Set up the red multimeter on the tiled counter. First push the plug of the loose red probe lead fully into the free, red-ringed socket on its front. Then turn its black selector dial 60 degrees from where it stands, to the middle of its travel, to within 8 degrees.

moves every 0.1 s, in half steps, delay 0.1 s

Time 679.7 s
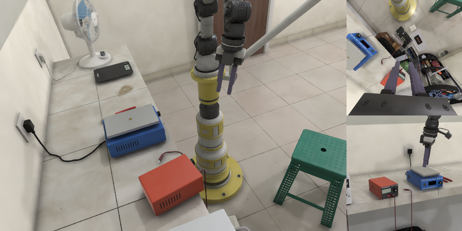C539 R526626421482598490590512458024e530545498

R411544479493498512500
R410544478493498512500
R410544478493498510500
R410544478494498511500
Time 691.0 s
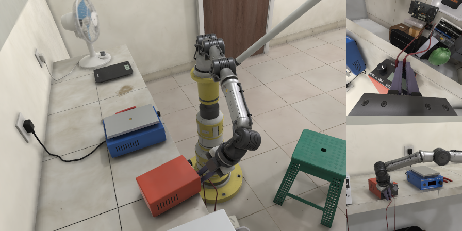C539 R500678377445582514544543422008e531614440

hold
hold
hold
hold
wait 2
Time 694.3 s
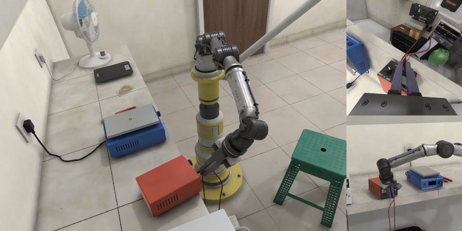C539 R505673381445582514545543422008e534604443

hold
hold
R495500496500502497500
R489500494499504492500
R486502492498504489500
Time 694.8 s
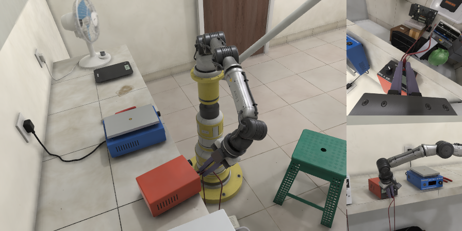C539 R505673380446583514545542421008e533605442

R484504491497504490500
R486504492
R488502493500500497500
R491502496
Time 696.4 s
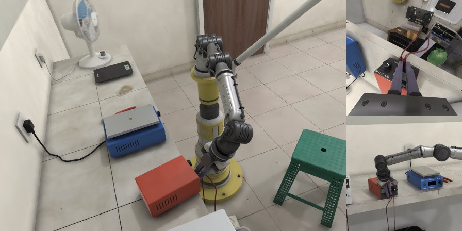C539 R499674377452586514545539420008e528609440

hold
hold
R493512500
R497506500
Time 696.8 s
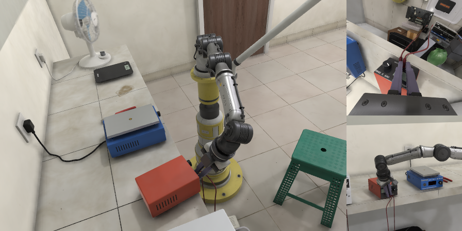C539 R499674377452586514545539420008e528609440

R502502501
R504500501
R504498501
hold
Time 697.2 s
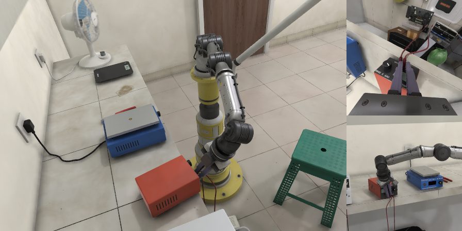C539 R499674377451586514545539420008e528609441

hold
R503498500500500500510
R503496500500500500526
R511490506
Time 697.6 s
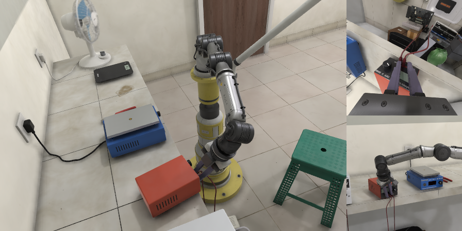C539 R500674377451586514545539420024e528609441

R516480515502500501500
R512478531506498509500
R499480542508498519500
R482484541510498523500
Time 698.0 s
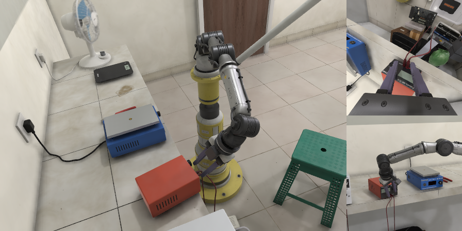C539 R502670382447583516544544422034e531603443

R469492535512498521500
R468500516509500514500
R474504498
R483504492
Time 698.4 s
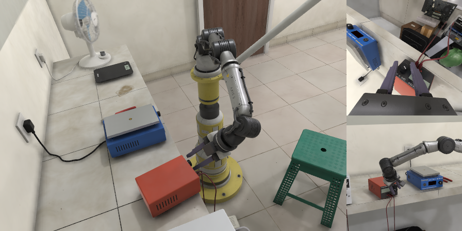C539 R496669388436574521538554425034e532600444

R491502496
hold
hold
hold
R498500499500498500466
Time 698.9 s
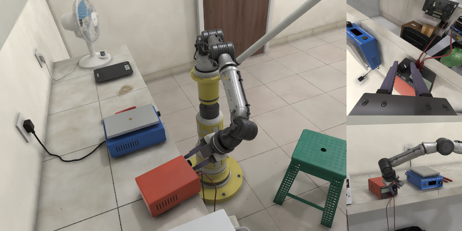C539 R494669387436574521538554425034e530602443

R498500499498496499500
R500500500491498496500
R500502500484500491500
R500502500475500487500
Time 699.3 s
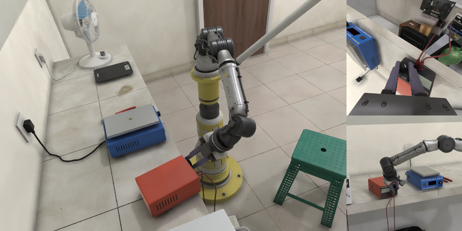C539 R494669387438576517541550423023e530599445

R501502498470500483500
R501502498469500482500
R501502498469500482500
R501502498469500482500
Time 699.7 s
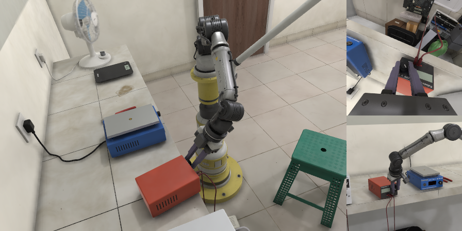C539 R494669387448585498545525414023e527585452

R501502498466500482500
R501502498466500482500
R501502498469500482500
R501502498470500483500
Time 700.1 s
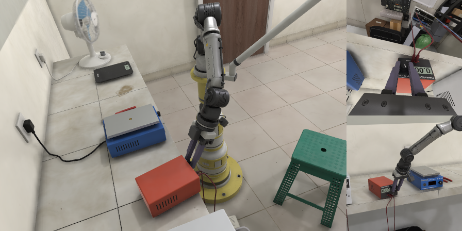C539 R494669386460588474547496412023e523575462

R500500497469500482500
R500500497468500483500
R500500497469500485500
R500500497474500485500
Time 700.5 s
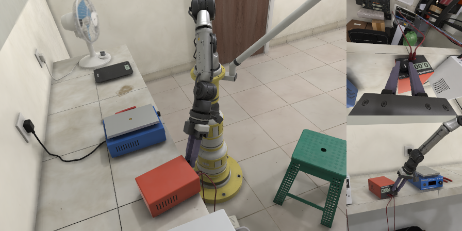C539 R494669386472583453544468416023e519570471

R500500497481500488500
R498500499489500494500
hold
hold
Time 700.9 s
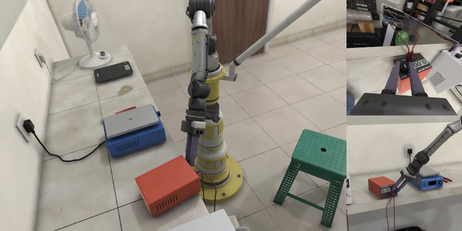C539 R495669386478578442542454422023e517572477

hold
R498500499500500500513
hold
hold
R501500498
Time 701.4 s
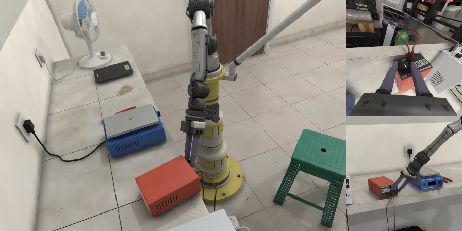C539 R494669386478578442542454422036e517572477

R506492505
R518478516
R531460528
R542442541
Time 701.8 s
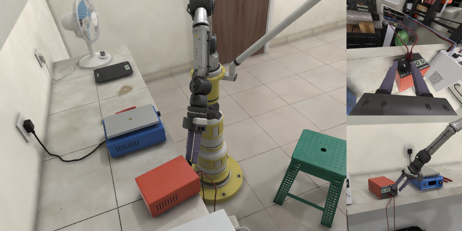C539 R497666388478578442542454422036e518570479

R542440544e523446550
R537450537
R528466526
R515480514
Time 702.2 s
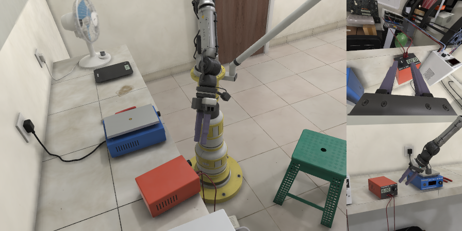C539 R506654397477578442542454422036e523560489

R507490508
R503496502
hold
hold
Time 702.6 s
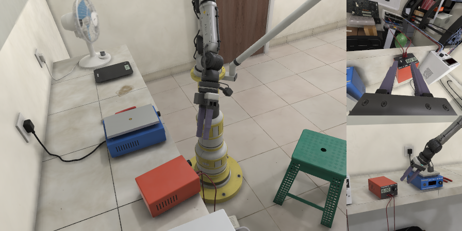C539 R507652398477578442542454422036e524558492

hold
hold
hold
hold
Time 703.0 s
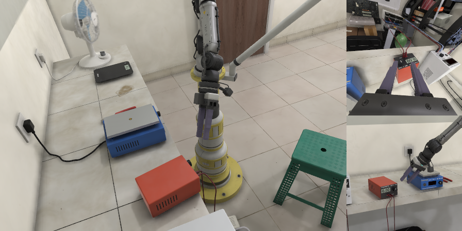C539 R507652398478578442542454422036e524558492

hold
hold
hold
hold
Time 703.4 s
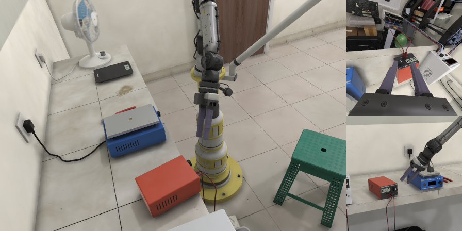C539 R507652398478578442542454422036e524558492

done
